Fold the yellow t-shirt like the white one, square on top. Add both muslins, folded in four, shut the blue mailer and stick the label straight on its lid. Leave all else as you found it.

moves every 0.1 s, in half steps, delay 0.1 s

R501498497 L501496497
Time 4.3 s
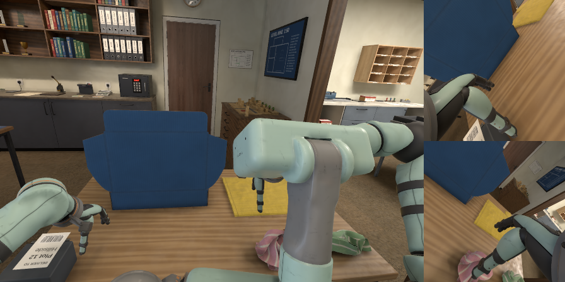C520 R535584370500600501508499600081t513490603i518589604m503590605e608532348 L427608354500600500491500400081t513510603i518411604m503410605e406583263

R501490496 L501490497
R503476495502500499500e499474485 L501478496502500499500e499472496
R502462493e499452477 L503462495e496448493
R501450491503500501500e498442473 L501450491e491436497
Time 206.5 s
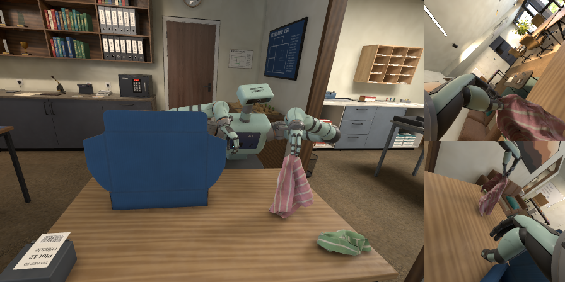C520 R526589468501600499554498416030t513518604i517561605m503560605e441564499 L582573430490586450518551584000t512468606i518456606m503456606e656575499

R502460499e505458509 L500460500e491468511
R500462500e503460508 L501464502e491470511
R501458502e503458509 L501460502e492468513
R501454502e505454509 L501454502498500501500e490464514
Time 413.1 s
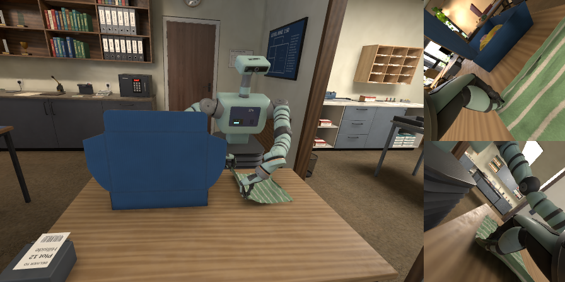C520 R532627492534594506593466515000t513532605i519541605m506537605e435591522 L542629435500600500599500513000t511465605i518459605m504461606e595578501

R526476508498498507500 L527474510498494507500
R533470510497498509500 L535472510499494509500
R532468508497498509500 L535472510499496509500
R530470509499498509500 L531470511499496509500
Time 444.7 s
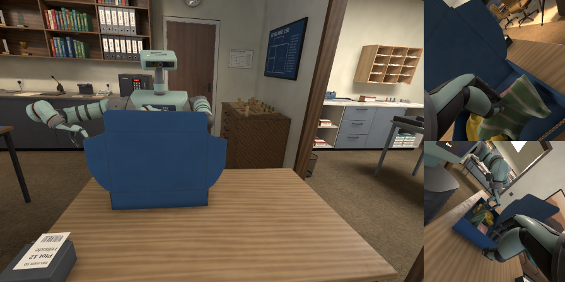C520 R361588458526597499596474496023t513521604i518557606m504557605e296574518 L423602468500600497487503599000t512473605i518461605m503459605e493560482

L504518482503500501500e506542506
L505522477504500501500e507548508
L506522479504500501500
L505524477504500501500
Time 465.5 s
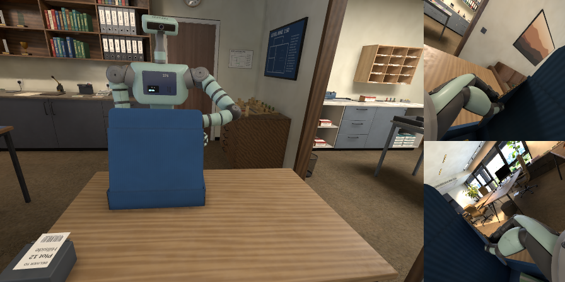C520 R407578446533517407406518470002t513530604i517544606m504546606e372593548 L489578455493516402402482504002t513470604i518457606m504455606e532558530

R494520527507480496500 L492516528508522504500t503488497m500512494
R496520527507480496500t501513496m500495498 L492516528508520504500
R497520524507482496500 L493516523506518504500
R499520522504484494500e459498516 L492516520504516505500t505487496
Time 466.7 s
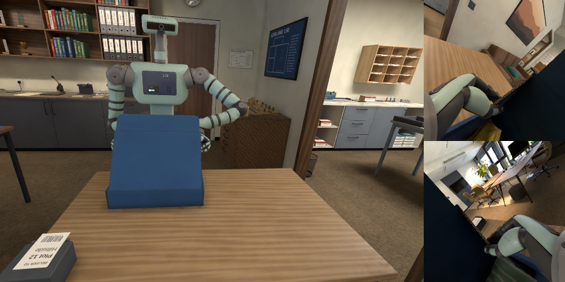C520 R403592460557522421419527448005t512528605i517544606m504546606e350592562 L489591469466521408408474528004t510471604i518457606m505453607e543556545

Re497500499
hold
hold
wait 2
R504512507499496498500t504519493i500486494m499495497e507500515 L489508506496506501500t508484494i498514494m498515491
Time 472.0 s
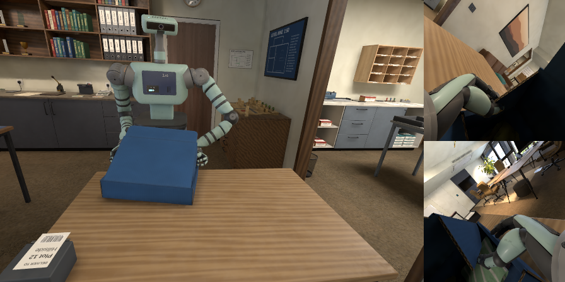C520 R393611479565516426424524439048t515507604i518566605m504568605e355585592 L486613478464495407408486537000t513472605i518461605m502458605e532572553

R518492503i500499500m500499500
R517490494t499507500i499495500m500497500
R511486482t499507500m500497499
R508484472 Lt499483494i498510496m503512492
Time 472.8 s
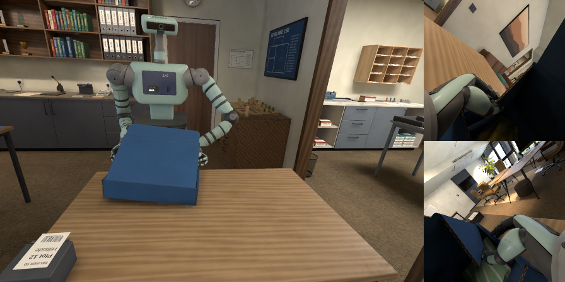C520 R397606473565516426424524439038t511515604i517561605m504570605e355587586 L486613478464495407408486536000t512471605i519459605m502459604e532572553

Rt502499501i500501500m500496500
Rt502498501i500502500
Rt502497500m500497500
R499498498t502501500i500499500m500496500
R496502495
R494504494
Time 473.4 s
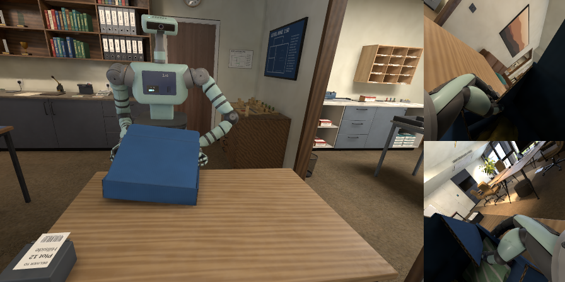C520 R396607473565516426424524439038t511515604i517562605m504570605e355588586 L486613478464496407408485536000t511471605i519459605m502459604e532572553

R492504494
R492504496 Lt503482493m502510494
R492504496
R490504495
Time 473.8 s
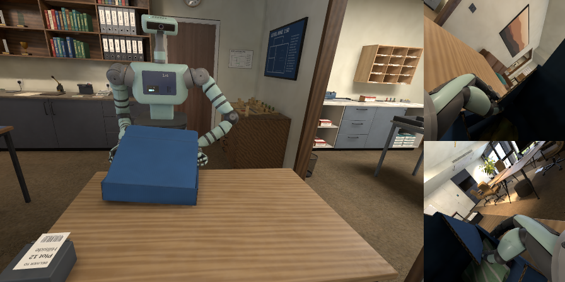C520 R395608472565516426424524439035t511517604i517561605m504567605e355588585 L486613478464496407408486536000t511472605i519460605m503459604e532572553

R490504495t502505499i500495499m500493499e489502493
R491504497t502506499i500494499 Lm500509495
R492504496t502507499i500493499m500494499
R495500497t502507499i500494499m500495499
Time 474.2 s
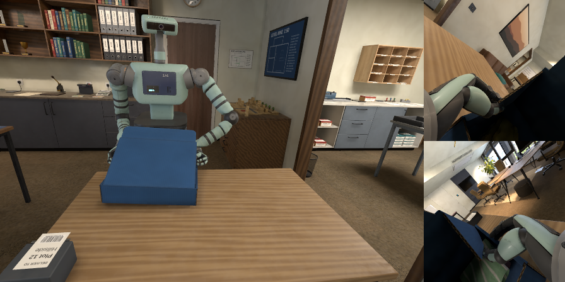C520 R393609471565516426424524439025t512521603i517556604m504561605e353588584 L486613478464496407408486537000t513472605i518462604m506459604e532572553

Rt502507499i500494499m500495500 Li498507497m497507496
Rt502507499i500495499m500495500
Rt502507499i500495499m500495500 L500498500500500500500
R500498500t502507498i500495499m500495499 Lt503480493m501509495
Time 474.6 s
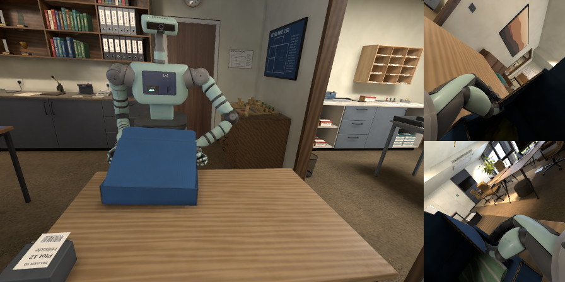C520 R393610471565516426424524439011t512529602i517550603m504555604e353588584 L486613478464496407408486536000t511472605i517461604m502459604e532572553

Rt502507498i500495499m500495499
Rt500490503i501507502m500501501
Rt500486505 Lm498507496
Rt500483505
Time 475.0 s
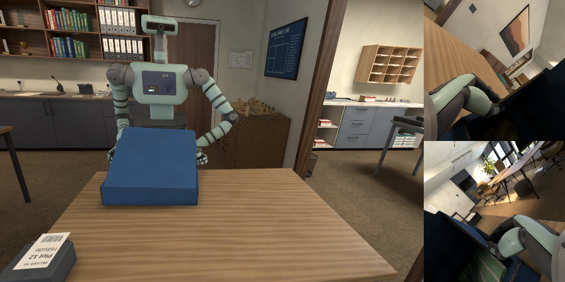C520 R392610471565516426424524439006t512532602i517549604m504552604e353588584 L486613478464496407408486536000t513472605i517462604m507459604e532573553

Rt501487503
hold
hold
hold
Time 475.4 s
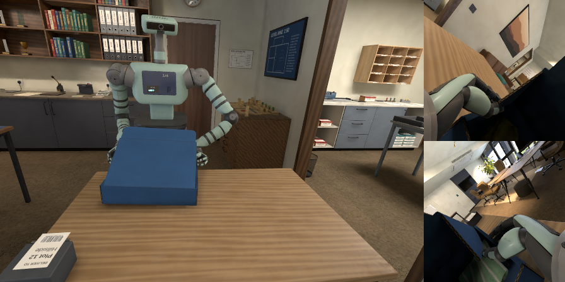C520 R393610471565516426424524439022t512520606i518554605m504554605e353588584 L486613478464496407408486536000t512472605i517462604m503459604e532573553

Rt502498500
R494498500t502499500
R487498498t503500499
R484498497t503501499 L498498501
R484498497t503502499
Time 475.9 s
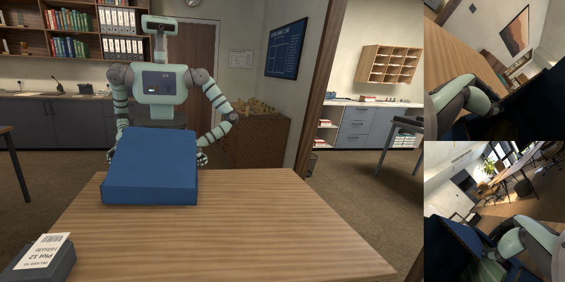C520 R391610471565516426424524439022t512520605i518554605m504554605e352588584 L486613478464496407408486536000t512472605i517462604m503459604e532572553

R485498499t503502500
R483498499t503502500
R478492499500496500500
R473486501500492500500t502502500e462492500
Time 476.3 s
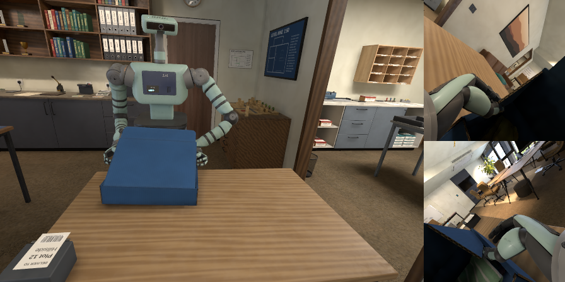C520 R388610471565516426424524439020t513522604i518554605m504554605e349587584 L486613478464496407408486536000t512472605i517461604m503459604e532573553

R469484502500490500500t500502500e463490504
R468482504500490500500t498501500e459486503
R461470509500488500500e440476503
R453458511500484500500t499500500e421464503 Lt504480492m501507497
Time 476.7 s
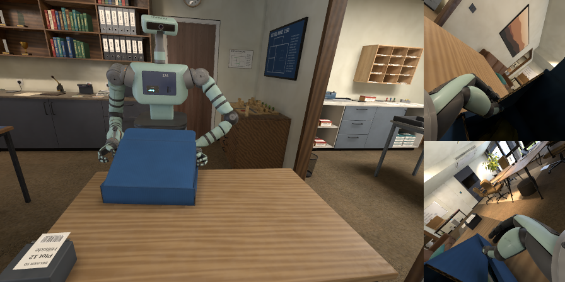C520 R382607471570516430429524434018t514524604i518554605m504554605e340585584 L486613478464496407408486536000t512472605i517462604m503459604e532573553

R450452514500482500500e411454500
R454454513500484500500e415450497
R473472507500490500500e446466497
R492488503e482488497 Li499509496m501500500
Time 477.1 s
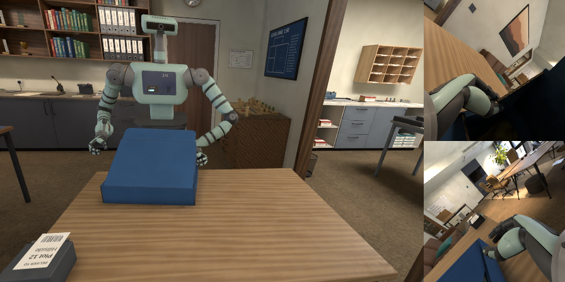C520 R371598474578516440437524426018t513524604i518554605m504554605e322576584 L486613478464496407408486536000t512470604i517460605m503464602e532573553

hold
hold
R500498500
Lt502487495i502509496m500499501
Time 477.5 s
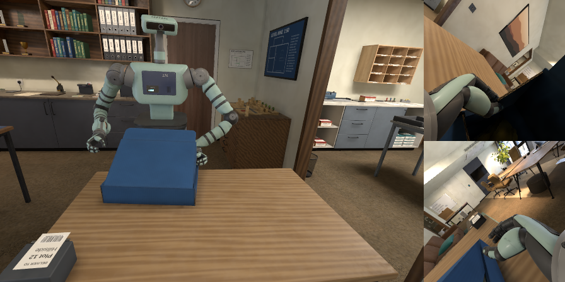C520 R371597475579516441439524425018t513524604i518554605m504554605e320574584 L486613478464496407408486536000t512470604i515459605m504464602e532573553

hold
R501500497
Li499508497
Lt501485495
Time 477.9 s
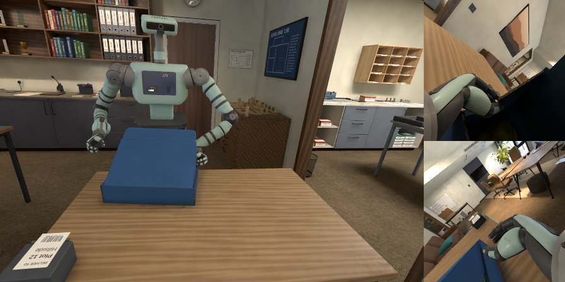C520 R370597474579516441439524425018t513524604i518554605m504554605e320574583 L486613478464496407408486536000t513470604i519460605m504463603e532572553

Lt501483494i497510496m500501500
Lt501482493i496511495m500501499
hold
hold
hold
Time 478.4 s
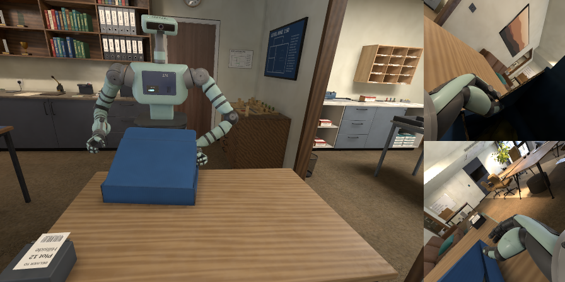C520 R370597474579516441439524425018t513524604i518554605m504554605e320574583 L486613478464496407408485536000t514470604i522460605m504463602e532572553

hold
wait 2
R501484489497496505500t500495500i500506500m500506500
R503470476498492513500t500489500i500512500m500512500
R506456462496490520500t500484500i500516500m500516500 Lt502481492
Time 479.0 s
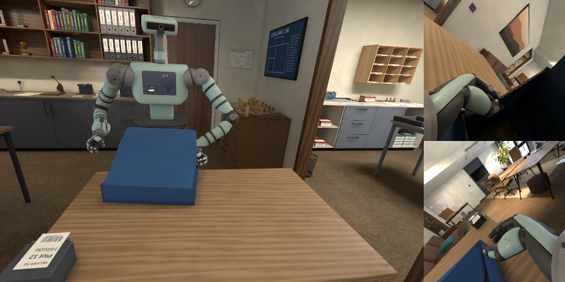C520 R371596473579517441439523424020t513523604i518555605m504555605e319574582 L486613478464496407408485536000t514470604i522460605m504463602e532572553

R510444453496488525500t500482500i500518500m500518500
R513438451497486528500t500483500i500516500m500516500
R514440453497484528500m500511500e444446401
R516444459495484529500e454442406
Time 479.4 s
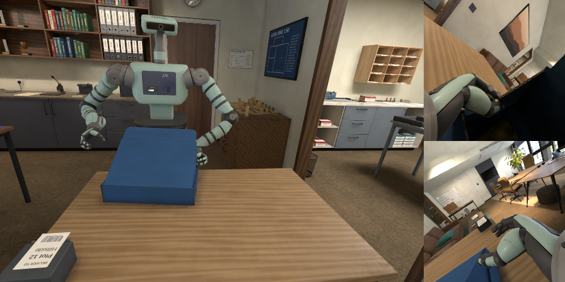C520 R373586464580530448443510418058t513504605i518575605m504575605e307567564 L486613478464496407408485536000t515469604i522460605m504463602e532572553

R517446463495486529500e465442413 Li494512494
R519450468497486528500
R520454472497486528500
R520462479495486529500
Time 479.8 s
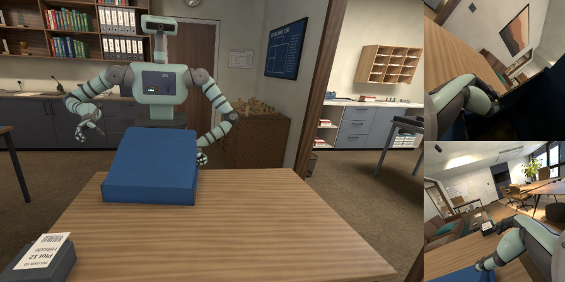C520 R376575456577546456452496412070t513498605i518580605m504580605e299555545 L486613478464496407408485536000t514469604i519459605m504463602e532572553

R520470483494484527500
R518478490496486527500
R520484498496486527500
R522490501497486524500 Lt504482493i498512495
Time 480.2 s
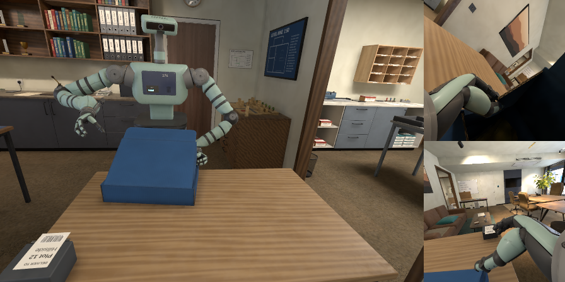C520 R380570452570560462464484408070t513498605i518580605m504580605e297546533 L486613478464496407408486536000t513469604i518459605m504463602e532572553

R525494504497488522500
R530494507496490520500e510490467
R532494508498490520500
R535494510498490520500
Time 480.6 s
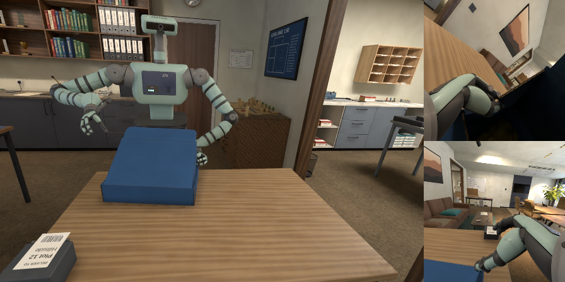C520 R385569452562571466476476406070t513498605i518580605m504580605e299542526 L486613478464496407408485536000t515469604i522460605m504463602e532573553

R540494512496490520500 Li494512494
R543494515496488520500
R546496517498488520500
R548496518498490520500
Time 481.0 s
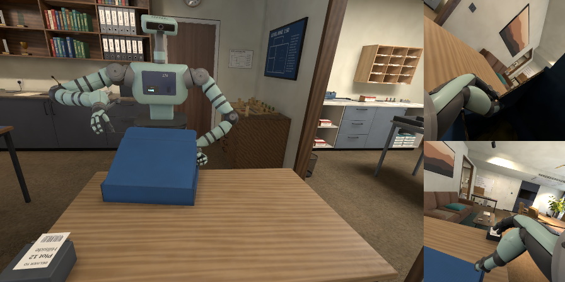C520 R393569454553579469488471405070t513498605i518580605m504580605e304544518 L486613478464496407408485536000t514469604i519459605m504463602e532572553

R553496520497490522500
R556496524497490522500 Li499513494
R557496527498490520500e552518453
R561494530498488520500e558516453
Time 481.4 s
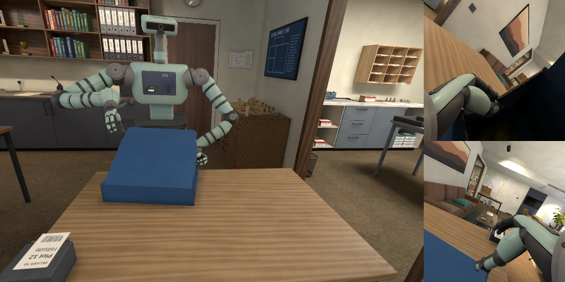C520 R404569459541586470500468405070t513498605i518580605m504580605e313549509 L486613478464496407408486536000t513469604i517459605m504463602e532572553

R563494532498488520500e568522457
R564496536496490520500e577526460
R566496539496490520500e584526462
R569496544498490520500e591526468
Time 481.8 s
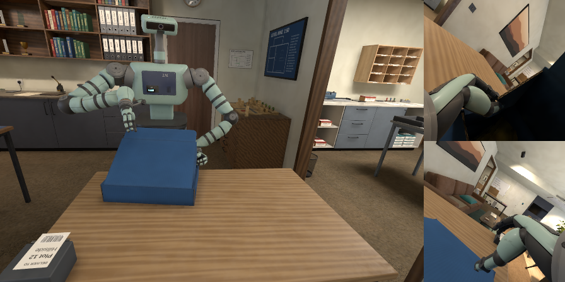C520 R417569465530591471512466407070t513498605i518580605m504580605e328554499 L486613478464496407408486536000t514469604i518459605m504463602e532572553

R571498548498490520500
R572496552496488520500
R570498553498490520500
R557496544499492517500e589524502
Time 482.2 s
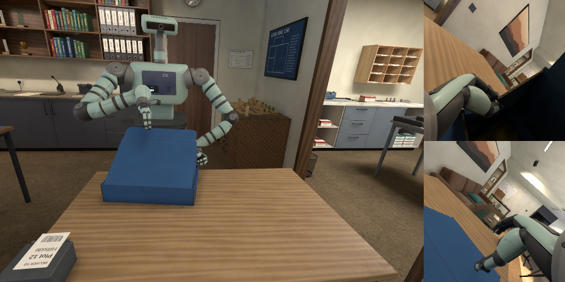C520 R433569476518594471525467409070t513498605i518580605m504580605e350560494 L486613478464496407408485536000t514469604i518459605m504463602e532572553

R541496535497494511500
R521498520497496505500 Lt502482493i498512495
hold
hold
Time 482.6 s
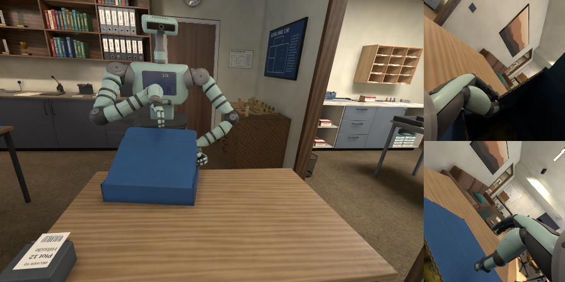C520 R442569483511595470532468411070t513498605i518580605m504580605e364564495 L486613478464496407408485536000t514469604i519459605m504463602e532572553

hold
hold
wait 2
R497498503
Lt502482492i494512494
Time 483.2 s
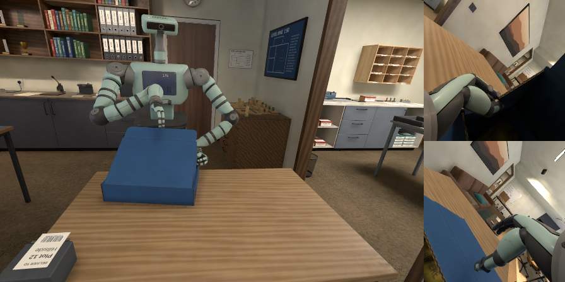C520 R442569483511595470532468411070t513498605i518580605m504580605e364564495 L486613478464496407408485536000t515469604i522460605m504463602e532572553

R497496503
hold
hold
R499508511 Li498513495
R500520519
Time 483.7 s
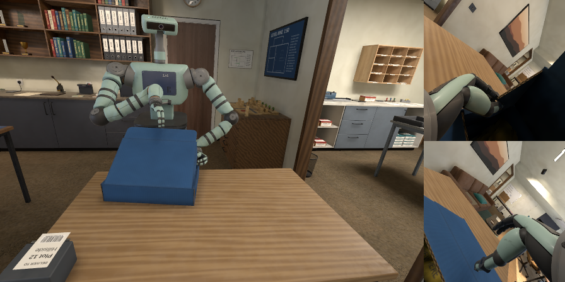C520 R442569483511595470532468411070t513498605i518580605m504580605e364565495 L486613478464496407408485536000t513469604i518458605m504463602e532572553

R501522521503500501500
R501522521
R499522523
R499520522e500506506
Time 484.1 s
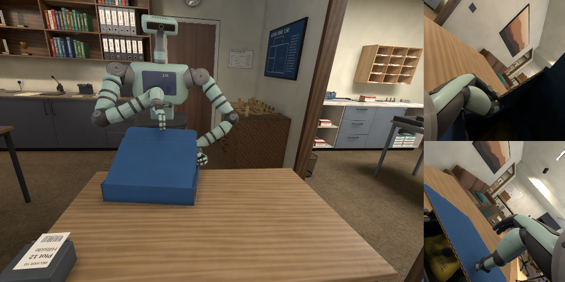C520 R442574487510595471532469410070t513498605i518580605m504580605e364568498 L486613478464496407408485536000t514469604i521460605m504463602e532572553

R498512513
hold
R499502503t500498500
hold
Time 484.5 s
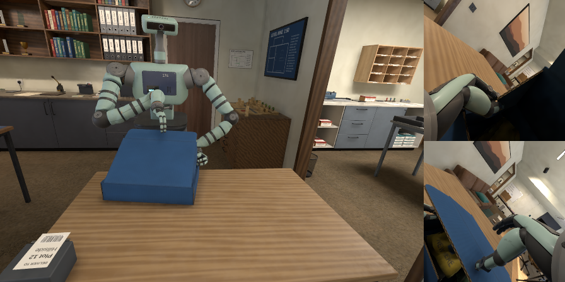C520 R442577490510595472532470410069t512499605i518580605m504580605e364569499 L486613478464496407408485536000t513470604i520460605m504463602e532573553

Lt504481492
hold
Lt503485494i496509496
Rt501499499 L499494504t501495498i499503499
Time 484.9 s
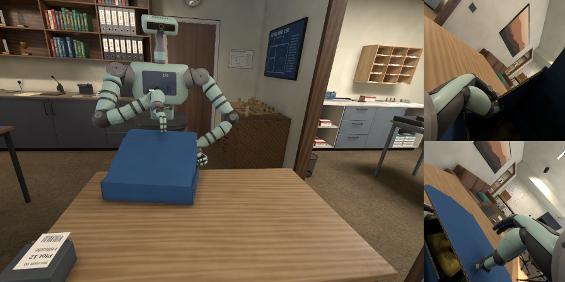C520 R442577490510595472532470410070t512498605i518580605m504580605e364569499 L486613478464496407408485536000t513470604i520460605m504463602e532573553

L498494507t500501500i501500500m500499500
L498494507t501501500i502499500m500498500
L496492508t501501500i501498501m500497500
L497492509t501502500i500497501m500496501
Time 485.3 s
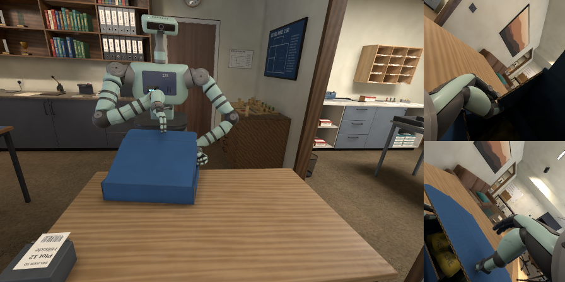C520 R442577490510595472533470410070t512498604i518580605m504580605e364569499 L486613479464496407408485536000t513472604i521460605m504463602e532572554

L497492511t501505500i501492501m500490502
L499492522t500511500i500482500m500481503
L501492534t500509500i498480498m500480502
L501492542t499504500i498485499m500484502
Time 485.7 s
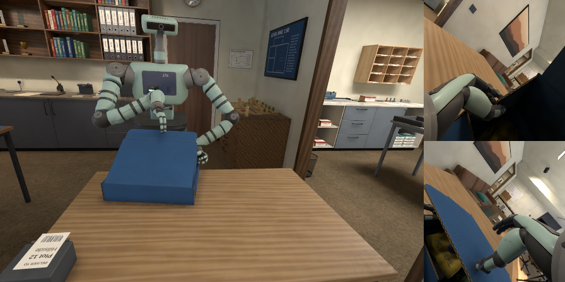C520 R442577490510595472532470410070t513498604i518580605m504580605e364569499 L486612482464496407408485537016t513478604i521450607m504450604e533572556

Rt500499501 L502492544t499499500i498496499m500495501
L499494542m500500501
L504494539t500498500i499503500
L530488528500510500500i499502500m500502500
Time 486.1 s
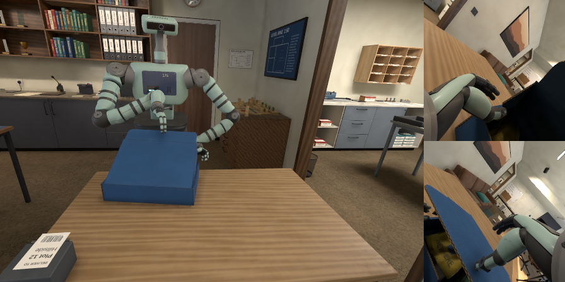C520 R442577490510595472532470410069t513498605i518580605m504580605e364569499 L487611491464496407408485537026t512480604i519441605m504441605e535572562

L554484518500520500500e556436496
Rt500498499 L564484510498522501500e556426490
L569482505498522501500
L571472491500528500500
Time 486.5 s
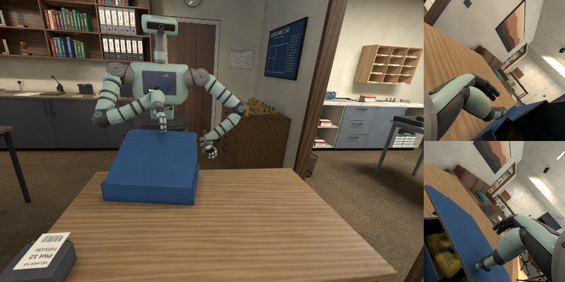C520 R443577490510595472532470410070t513498605i518580605m504580605e364568499 L498608495451495413414485549024t513479604i518443605m504442605e545561563

L572462476500532500500
L573456467500534500500
L569458467500532500500
L544474481500518500500
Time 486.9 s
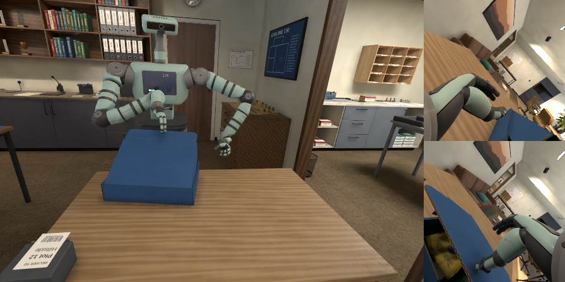C520 R442577490510595471532470410070t513498604i518580605m504580605e364568499 L514601490432496427428485568024t513479604i518443605m504442605e554541561

hold
hold
L496496501
hold
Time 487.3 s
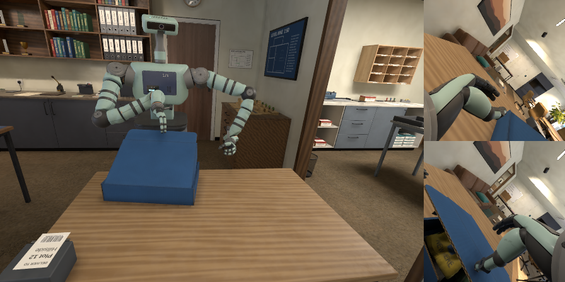C520 R442577490510595471532470410070t513498604i518580605m504580605e364568499 L518599488428496431432485572024t513479604i518443605m504442605e555536560

hold
L496496501
Rt500499500
Rt500500501 L496498501
hold
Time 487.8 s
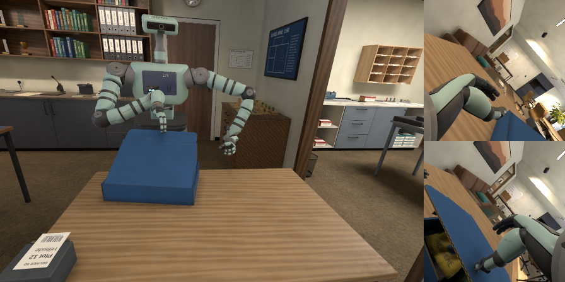C520 R442577490510595472532470410070t513497604i518580605m504580605e364568499 L517599488428495431432485572024t513479604i518443605m504442605e555536560

hold
Rt500500499 L498496501
R497502505 L497492492497506492500t500506500i500494500m500494500
R498508507 L498486480492514482500t500512500i500488500m500488500
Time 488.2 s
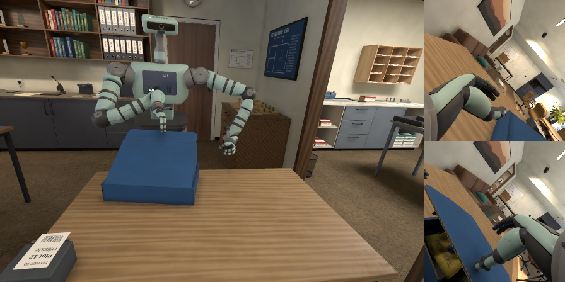C520 R442577490510595472532470410070t513498605i518580605m504580605e364568499 L517599488428496431432486572024t513479604i518443605m504442605e555536560

R499514509497500499500 L497482472487518475500t500512500i500488500m500488500
R497516509 L496482470484520472500t500509500
R497516509497502499500 L496482470486520471500
R497516511 L496480468487520473500
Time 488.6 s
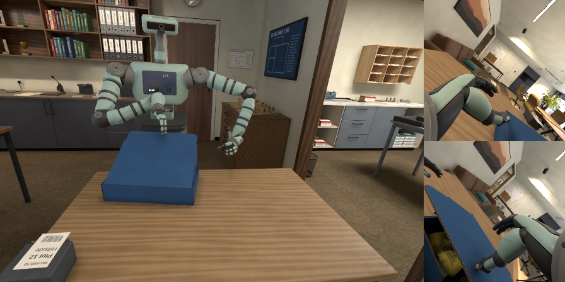C520 R442581491511595470532469411070t513498604i518580605m504580605e363569500 L517596482419504442442505581048t512491604i518430606m504430605e555535557

R497516511 L496478468487520473500
R497516511t500499500 L496480470486520471500
R497514511497500499500 L496480470486520471500
R497514511e501500497 L494480470487518473500
